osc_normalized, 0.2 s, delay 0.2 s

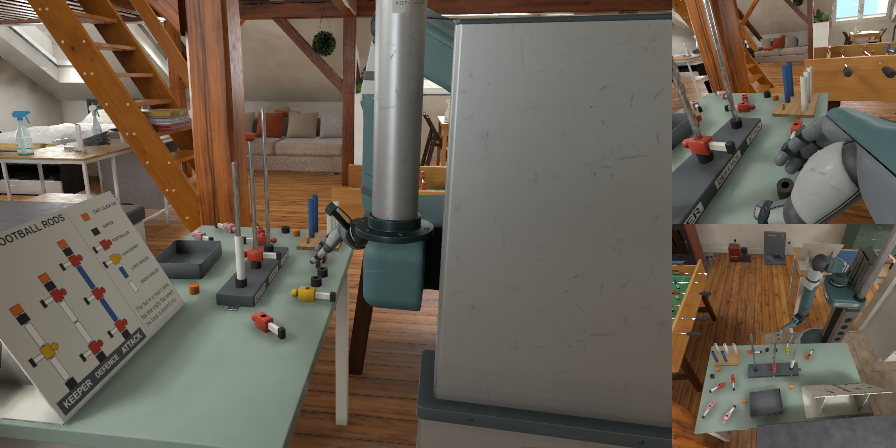R 448 394 109, 6 73 -68, 100 -2 6, 40, tips 15 19 124, 21 74 125, 4 76 125. Base. Camera -611 123 504, 94 20 -28, 21 -98 0

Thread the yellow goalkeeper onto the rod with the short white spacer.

[0.001, -0.005, -0.001, 0.021, 0.013, -0.012, 0.06, 0.000, 0.000, 0.000, 0.000, 0.000, 0.000, 0.000, 0.000, 0.000, 0.000, 0.000, 0.000]
